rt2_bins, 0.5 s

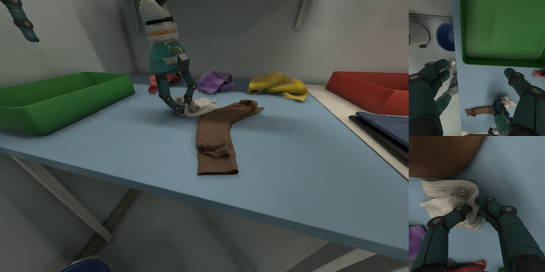R 539 -91 27, 5 -14 -99, -28 95 -15, 5, tips 0 -16 146, 12 5 147, -12 6 148. L 583 221 186, 1 0 -100, 82 -57 1, 100, tips 0 59 146, 12 -58 147, -12 -58 147. Base. Head -20 35. Camera 182 -30 176, 77 -28 -58, -34 -94 0

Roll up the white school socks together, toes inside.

0 129 127 140 152 135 129 255 128 128 128 128 128 128 128 128 128 128 128 128 128 128 128 53 128 128 128 128 128 128 128 128 128 128 128 128 128 128
